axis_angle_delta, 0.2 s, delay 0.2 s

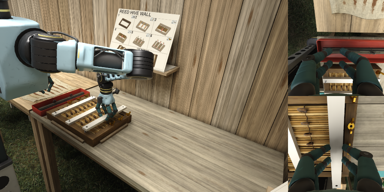R 380 -136 89, 0 0 -100, 1 -100 0, 24, tips 19 -19 130, 19 21 131, -19 21 131, -19 -19 130. L 295 299 125, 0 0 -100, 100 2 0, 16, tips 19 16 131, 19 -16 131, -19 -16 131, -19 16 131. Base. Camera -219 -768 633, 74 50 -44, 59 -81 7

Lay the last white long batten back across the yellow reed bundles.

right position: 0.0 1.7 -0.5; rotation: 0.23 -0.13 0.96 0.2; gripper: 0.9; thumb: 0.0 2.0 -0.8; index: 0.0 -3.1 -1.5; middle: 0.0 -3.1 -1.5; ring: 0.0 3.0 -1.4
left position: 0.0 0.1 0.0; gripper: 1.6; thumb: 0.0 0.0 0.0; index: 0.0 -0.1 0.0; middle: 0.0 0.0 0.0; ring: 0.0 0.0 0.0
base: 0.0 0.0 0.0
